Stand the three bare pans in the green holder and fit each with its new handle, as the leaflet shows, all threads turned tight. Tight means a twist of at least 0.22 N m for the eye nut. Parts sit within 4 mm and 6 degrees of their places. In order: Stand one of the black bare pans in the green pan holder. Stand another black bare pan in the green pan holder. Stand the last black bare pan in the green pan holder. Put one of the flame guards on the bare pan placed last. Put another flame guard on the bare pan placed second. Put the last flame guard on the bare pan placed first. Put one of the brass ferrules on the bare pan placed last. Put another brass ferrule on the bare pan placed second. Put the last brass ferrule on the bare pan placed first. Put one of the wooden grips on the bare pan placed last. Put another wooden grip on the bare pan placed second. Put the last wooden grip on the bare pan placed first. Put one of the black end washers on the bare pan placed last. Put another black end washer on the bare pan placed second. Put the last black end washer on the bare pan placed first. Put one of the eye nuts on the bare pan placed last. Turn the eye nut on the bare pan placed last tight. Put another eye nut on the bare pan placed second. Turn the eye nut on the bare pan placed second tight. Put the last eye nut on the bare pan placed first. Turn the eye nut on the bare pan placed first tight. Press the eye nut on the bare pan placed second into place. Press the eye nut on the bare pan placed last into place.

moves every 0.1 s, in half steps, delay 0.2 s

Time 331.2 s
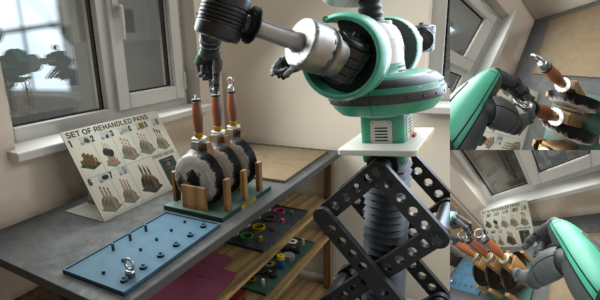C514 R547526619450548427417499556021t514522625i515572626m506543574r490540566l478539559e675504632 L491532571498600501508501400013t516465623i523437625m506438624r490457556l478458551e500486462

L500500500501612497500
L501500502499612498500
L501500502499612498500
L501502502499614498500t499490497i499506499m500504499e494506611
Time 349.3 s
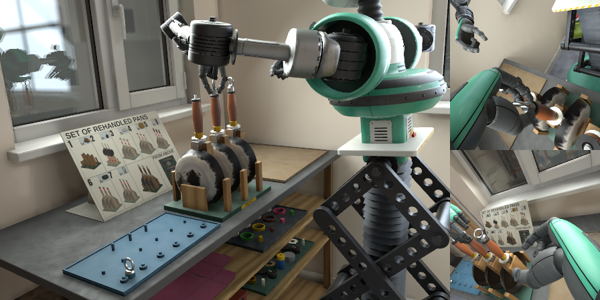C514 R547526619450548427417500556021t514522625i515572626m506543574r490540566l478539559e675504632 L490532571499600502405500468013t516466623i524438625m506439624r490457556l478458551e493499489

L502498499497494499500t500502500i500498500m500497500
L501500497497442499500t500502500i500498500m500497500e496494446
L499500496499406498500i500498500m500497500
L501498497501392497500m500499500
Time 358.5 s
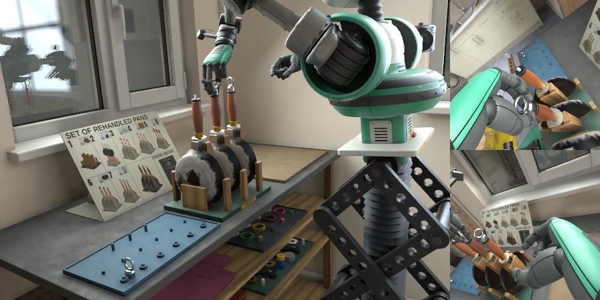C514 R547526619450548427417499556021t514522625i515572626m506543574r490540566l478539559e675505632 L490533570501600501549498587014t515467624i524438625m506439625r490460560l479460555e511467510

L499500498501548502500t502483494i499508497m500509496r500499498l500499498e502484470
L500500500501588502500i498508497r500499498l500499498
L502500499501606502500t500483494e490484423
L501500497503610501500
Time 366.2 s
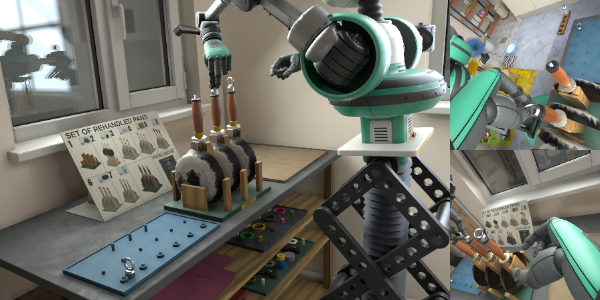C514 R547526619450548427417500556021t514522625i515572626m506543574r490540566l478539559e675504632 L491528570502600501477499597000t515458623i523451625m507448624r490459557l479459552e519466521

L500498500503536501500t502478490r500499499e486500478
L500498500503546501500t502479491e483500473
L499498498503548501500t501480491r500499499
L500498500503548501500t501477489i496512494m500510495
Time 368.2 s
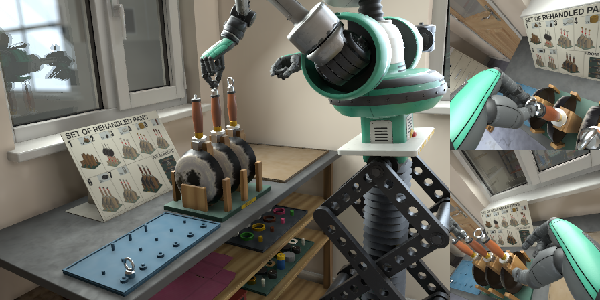C514 R547526619450547427417500556021t514522625i515572626m506543574r490540566l478539559e675504632 L491528569502600501596498527000t521459624i522448626m505455622r490457555l478458551e514459493

L500500500502516499500t490472485m500499500
L500500500500500500500
Lt488472486
hold
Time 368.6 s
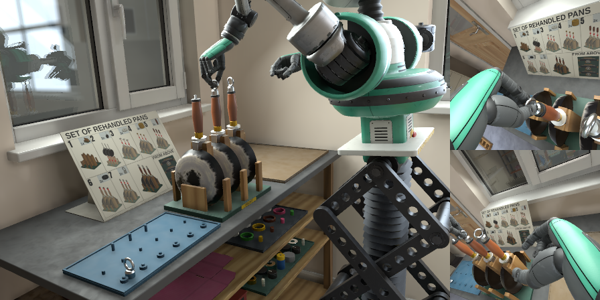C514 R547526619450548427417499556021t514522625i515572626m506543574r490540566l478539559e675504632 L491528570502600501599498513000t522458624i522447626m505454622r490457555l478458551e512460489

Lt487473486i497520491
hold
Lt489474487m500501500
L500500500500486500500t495488495i498509497m500501500
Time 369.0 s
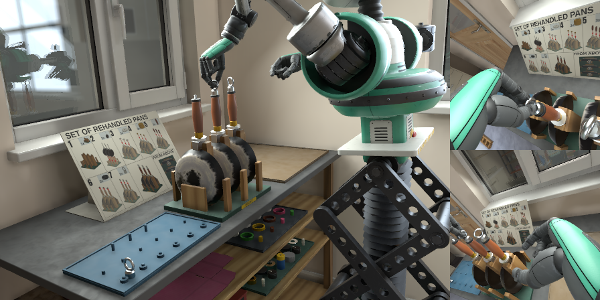C514 R547526619450548427417499556021t514522625i515572626m506543574r490540566l478539559e675504632 L491528570502600501599498517000t522458624i522447626m505453622r490457555l478458551e513459490

L500500500500458500500t499500500i499500500
L500500500500440500500t500501500i499498500m500499499e512496552
L501498502500434500500t501501500i500496501m500498500
L501498502500450500500t500501499i500496500m500498499
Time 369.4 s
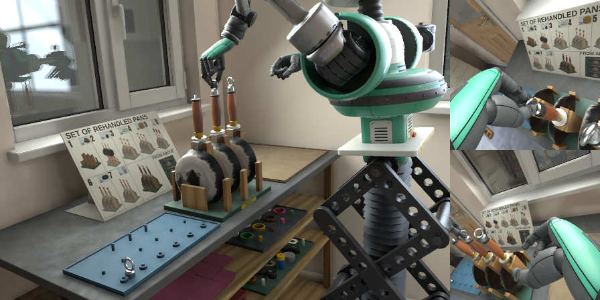C514 R547526619450548427417499556021t514522625i515572626m506543574r490540566l478539559e675504632 L491528569501600501595498530000t521459624i523447626m506453623r490457555l478458551e513459493

L500500500500476500500t500502500i498496500m500498500
Lt497509500i499491499m500489501r500501502l500501501
Lt495516500i500490499m500482502r500502506l501502505
Lt495517500i501488499m500482502r500501504l500502504
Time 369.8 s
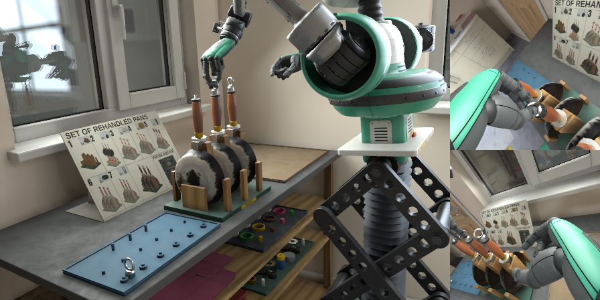C514 R547526619450548427417500556021t514522625i515572626m506543574r490540566l478539559e675504632 L491528570501600501579498561001t522462624i522443627m506449623r490457555l478458551e515459502

Lt496510500i501490500m501488501r500501507l500500504
Li501494500l500501504
Lr500501505l501501504
L500498500m500499500
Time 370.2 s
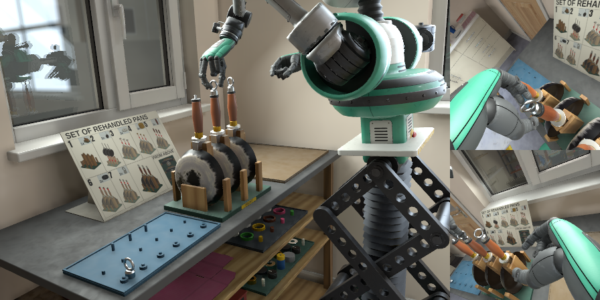C514 R547526619450548427417499556021t514522625i515572626m506543574r490540566l478539559e675504632 L491528569501600501579498561034t516479624i523430626m506429625r490459561l478460555e515459502

L499488498
L499474496
L494464480500502500500
L484460458500506500500e505484449
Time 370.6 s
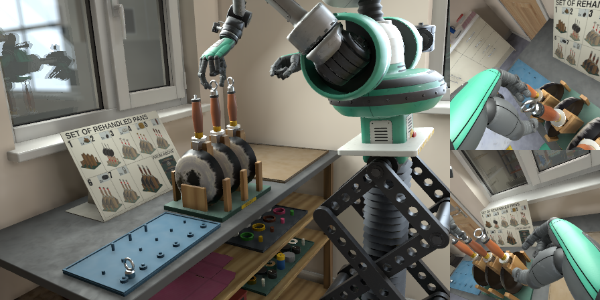C514 R547526619450548427417500556021t514522625i515572626m506543574r490540566l478539559e675505632 L490527569501600501579499561037t515479624i523427626m506427625r490460566l479461559e515459502

L475474433500510500500e499488425
L469500413500512500500e487506406
L467528405500514500500e470534395
L466544408500516500500e467550395
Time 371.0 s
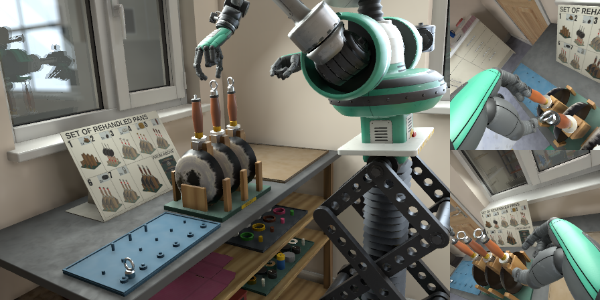C514 R547526619450547427417500556021t514522625i515572626m506543574r490540566l478539559e675504632 L487520562501600501582499558037t515479624i523427626m506427625r490460566l479461559e515457492

L468554414497516499500e468564399
L470560417497516499500e476570404
L473564418498516501500e483582404
L473566418499516503500e492592403
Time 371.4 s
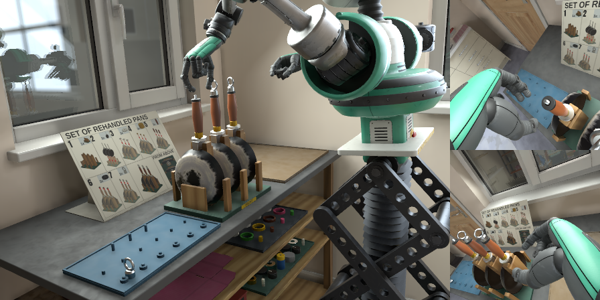C514 R547526619450548427417499556021t514522625i515572626m506543574r490540566l478539559e675504632 L480528542501600501588498548037t515479624i523427626m506427625r490460566l479461559e509466470

L471568419498516501500e501602406
L472566420500516500500e516606411
L472566420500516500500e532608413
L472568420498514501500e543606420
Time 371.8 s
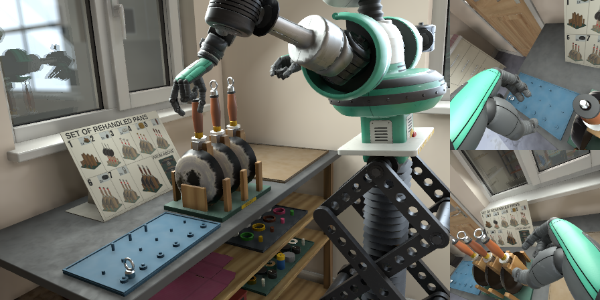C514 R547526619450548427417499556021t514522625i515572626m506543574r490540566l478539559e675504632 L474542525501600501593499537037t515479624i523427626m506427625r490460566l479461559e507486449

L472568420498514501500e559592429
L471568419498516501500e569578434
L471564419501516502500e573560440
L474568419501516502500e577550453
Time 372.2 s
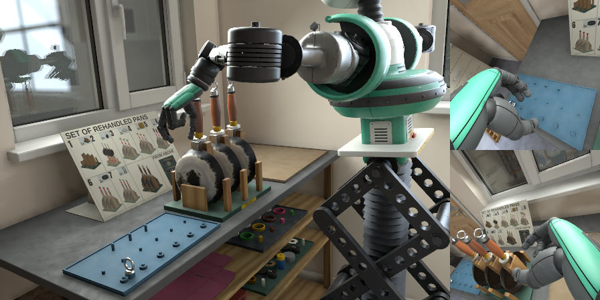C514 R547527619450548427417500556021t514522625i515572626m506543574r490540566l478539559e675505632 L467557508501600500596499526037t515479624i523427626m506427625r490460566l479461559e515507432

L473568418499516503500e573544462
L470564421501516502500e567536471
L472568420500514500500e560530478
L472566420501514502500
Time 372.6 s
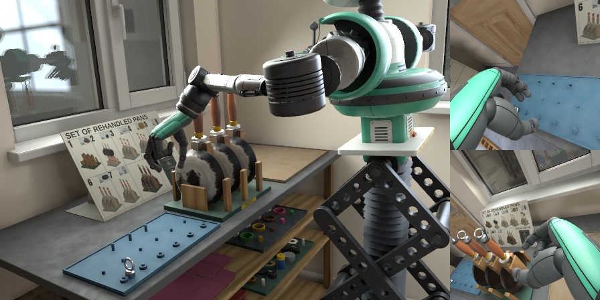C514 R547526619450548427417499556021t514522625i515572626m506543574r490540566l478539559e675504632 L461570492500600500599500514037t515479624i523427626m506427625r490460566l479461559e531518422

L471566419501516502500e539504487
L471568419501516502500e522488490
L470566421501516502500e513488494
L471564426501514502500e508498497
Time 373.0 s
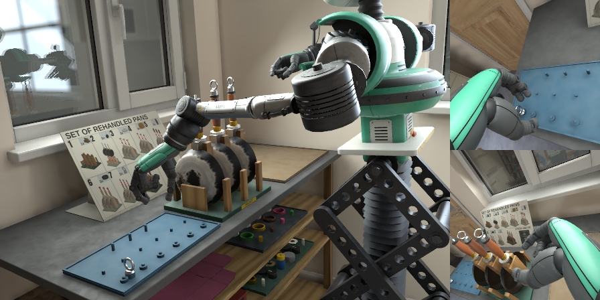C514 R547526619450548427417499556021t514522625i515572626m506543574r490540566l478539559e675504632 L455584475500600500600500503037t515479624i523427626m506427625r490460566l479461559e541522418

L476558437499510503500e496494501
L484552453499506503500e485484503
L490538473e477482505
L495522489e483484504
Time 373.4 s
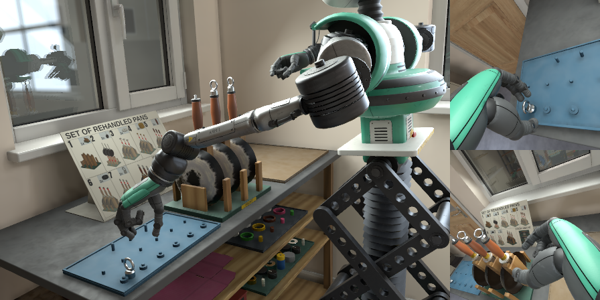C514 R547526619450548427417499556021t514522625i515572626m506543574r490540566l478539559e675505632 L449598459500600500600500493037t515479624i523427626m506427625r490460566l479461559e543521417

L499510498500500500500
hold
hold
L498502501
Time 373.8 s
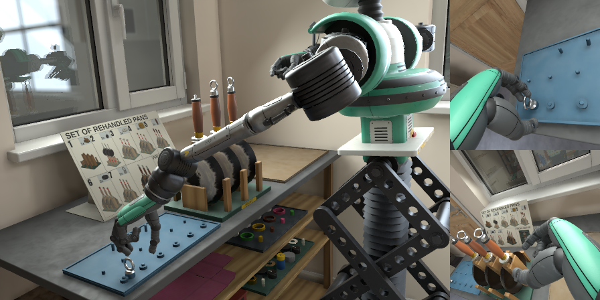C514 R547526619450548427417500556021t514522625i515572626m506543574r490540566l478539559e675504632 L448604456499600500600501491037t515479624i523427626m506427625r490460566l479461559e539517418

L489510498
L478520493e469488511
L472534490e453484519
L472548487499500498500e438484526
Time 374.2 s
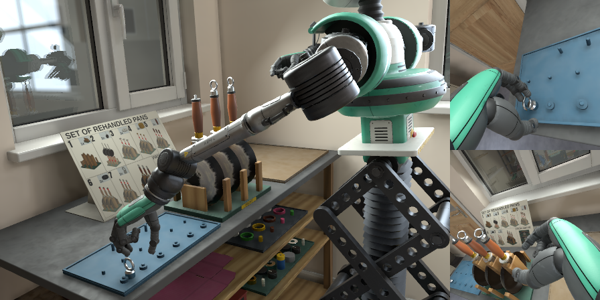C514 R547526619450548427417499556021t514522625i515572626m506543574r490540566l478539559e675504632 L447605456499600500600501491037t515479624i523427626m506427625r490460566l479461559e538517418

L478544493
L491534497
L497518499
L501510497
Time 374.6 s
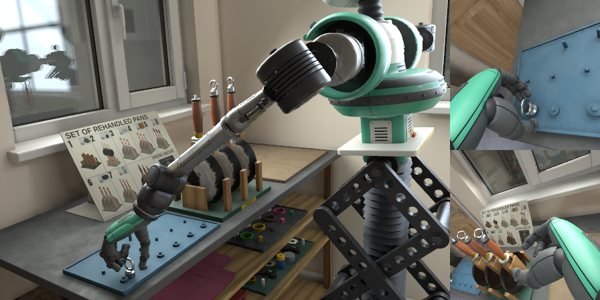C514 R547526619450548427417500556021t514522625i515572626m506543574r490540566l478539559e675504632 L441614454500600500600500491037t515479624i523427626m506427625r490460566l479461559e528514423

L500504500
hold
hold
Lt500497500i501503500m500502500
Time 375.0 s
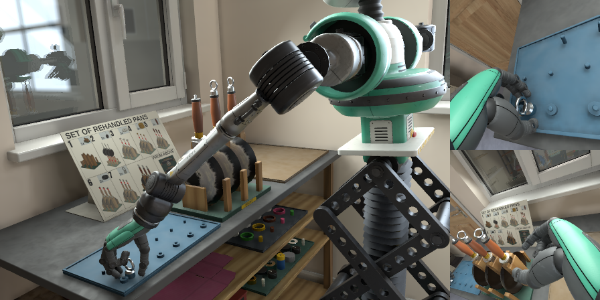C514 R547526619450548427417499556021t514522625i515572626m506543574r490540566l478539559e675504632 L441616454500600500600500491037t515479624i523427626m506427625r490460566l479461559e525515424

Lt500494500i501506500m500505500
hold
Lt500495500i500506500m500505500
Lt500496500i500506500m500505500
